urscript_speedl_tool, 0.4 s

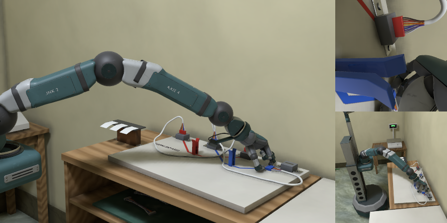R 323 483 1258, 43 80 -42, 69 0 72, 20, tips 17 22 107, 17 70 108, 6 44 65. Base. Camera 505, 0 24 97, 100 -2 0

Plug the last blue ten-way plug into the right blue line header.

speedl(in_tool([-0.010, 0.000, 0.014, 0.01, 0.00, 0.02]), a=5)
rq_move(201)
set_thumb([0.000, 0.000, 0.000])
set_index([0.000, 0.000, 0.000])
set_middle([0.000, 0.000, 0.000])
set_base([0.000, 0.000, 0.000])
